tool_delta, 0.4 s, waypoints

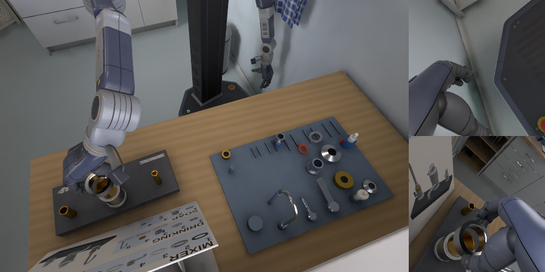R -255 534 183, 0 100 0, -93 0 -38, 52, tips 15 14 124, 24 81 125, 5 81 125, -10 42 56, -22 42 51. L 324 1070 1029, -28 87 40, -50 -49 72, 96, tips 15 12 123, 21 -106 124, 4 -106 125, -13 -107 122, -28 -104 102. Base. Camera 1505, 0 86 50, 100 0 0

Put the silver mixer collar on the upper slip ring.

R499499514500500500485t503532492i498482497m501483495r500500500l500500500 L500500500500500500500 B500500500
